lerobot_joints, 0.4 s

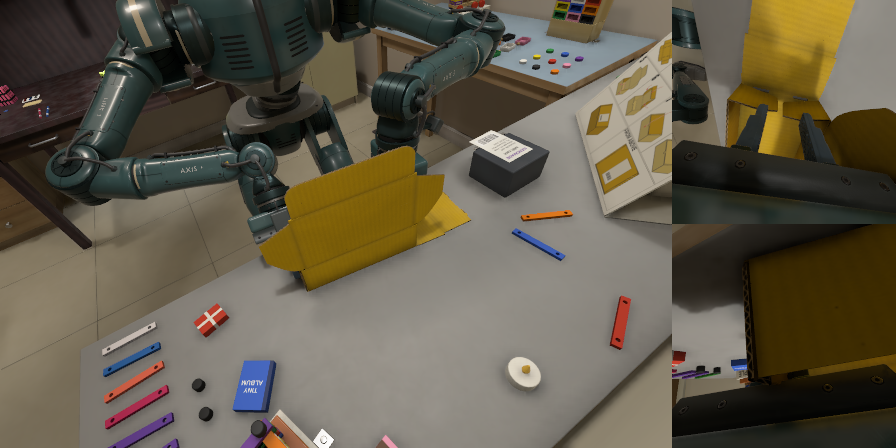R joints 65 35 -89 112 24 -78 83, 506 -96 731, 67 2 -74, -2 100 0, 9. L joints 74 31 -78 95 76 -93 -26, 478 116 774, 3 -2 -100, 100 4 3, 40. Torso joints 254. Base. Camera 872 -94 1198, -68 15 -72, 35 93 -14
{"right_j1.pos": 64.8, "right_j2.pos": 34.5, "right_j3.pos": -89.3, "right_j4.pos": 112.1, "right_j5.pos": 23.8, "right_j6.pos": -78.0, "right_j7.pos": 83.5, "right_grip.pos": 8, "left_j1.pos": 74.0, "left_j2.pos": 31.4, "left_j3.pos": -77.5, "left_j4.pos": 95.2, "left_j5.pos": 75.9, "left_j6.pos": -93.4, "left_j7.pos": -26.3, "left_grip.pos": 36, "t1.pos": 253.9, "forward.pos": 0.0, "left.pos": 0.0, "turn_left.pos": 0.0}

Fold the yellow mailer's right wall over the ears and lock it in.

{"right_j1.pos": 63.0, "right_j2.pos": 34.2, "right_j3.pos": -90.7, "right_j4.pos": 110.0, "right_j5.pos": 22.2, "right_j6.pos": -76.6, "right_j7.pos": 84.1, "right_grip.pos": 7, "left_j1.pos": 72.5, "left_j2.pos": 31.1, "left_j3.pos": -78.8, "left_j4.pos": 93.8, "left_j5.pos": 75.5, "left_j6.pos": -92.7, "left_j7.pos": -27.0, "left_grip.pos": 36, "t1.pos": 250.8, "forward.pos": -0.1, "left.pos": 0.1, "turn_left.pos": 0.0}
